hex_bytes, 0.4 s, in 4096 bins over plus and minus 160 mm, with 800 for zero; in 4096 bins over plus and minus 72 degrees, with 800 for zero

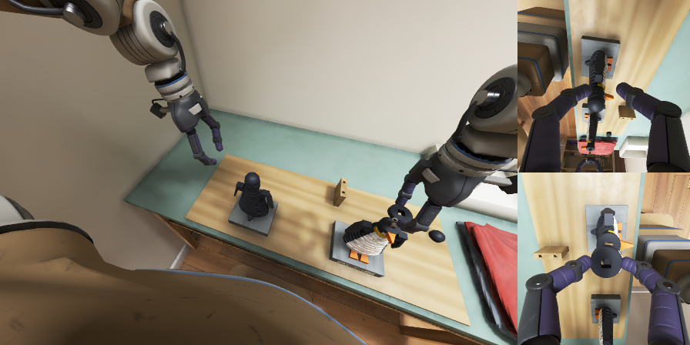R 294 327 155, 8 100 -3, -38 0 -93, 33, tips 0 -22 145, 0 28 146. L -106 303 296, 25 97 -5, 18 1 98, 29, tips 0 23 146, 0 -23 146. Base. Head 20 52. Camera 1364, 0 79 61, 100 0 0

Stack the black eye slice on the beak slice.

84684C8818028007CFDB18008008008008008007FE804802800800800C40800800800800800800800800800800800
